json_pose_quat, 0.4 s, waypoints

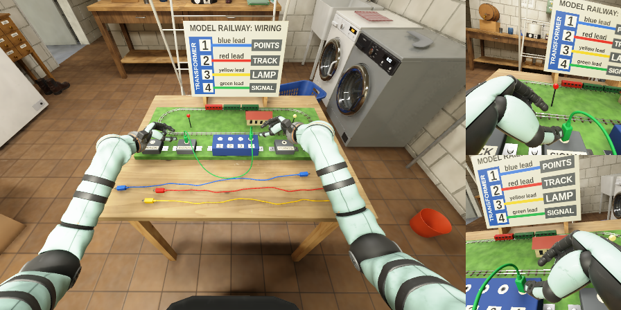R 649 -102 115, 22 78 -59, 97 -25 3, 17, tips 13 19 104, 13 59 106, 5 37 60. L 647 214 98, 33 -76 -56, -94 -34 -10, 18, tips 13 -18 104, 12 -60 105, 6 -37 59. Base. Head 0 40. Camera 153 1 549, 66 0 -75, 0 -100 0
{"right": {"position": [0.649, -0.102, 0.115], "rotation": [0.266, -0.702, -0.550, -0.366], "gripper": 0.017, "thumb": [0.013, 0.019, 0.104], "index": [0.013, 0.059, 0.106], "middle": [0.005, 0.037, 0.060]}, "left": {"position": [0.647, 0.214, 0.098], "rotation": [0.232, 0.707, -0.528, 0.409], "gripper": 0.018, "thumb": [0.013, -0.018, 0.104], "index": [0.012, -0.060, 0.105], "middle": [0.006, -0.037, 0.059]}, "base": [0.000, 0.000, 0.000], "head": [0.002, 0.704]}

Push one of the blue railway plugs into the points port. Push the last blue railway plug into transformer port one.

{"right": {"position": [0.646, -0.113, 0.135], "rotation": [0.267, -0.701, -0.550, -0.368], "index": [0.014, 0.059, 0.106], "middle": [0.005, 0.036, 0.062]}, "left": {"position": [0.643, 0.224, 0.117], "rotation": [0.232, 0.706, -0.529, 0.410], "gripper": 0.017, "thumb": [0.013, -0.019, 0.104], "middle": [0.006, -0.037, 0.061]}, "base": [0.000, 0.000, 0.001], "head": [0.013, 0.706]}
